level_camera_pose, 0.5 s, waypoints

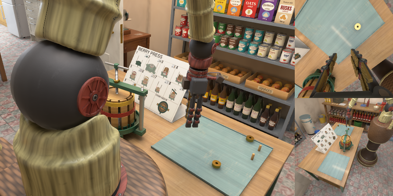R 183 496 756, -1 100 1, 8 1 -100, 48. Base. Camera 678, 2 48 88, 100 -4 0
R546624439499600501508501400048 B500500500

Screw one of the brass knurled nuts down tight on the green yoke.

R575652422500600500531500405048
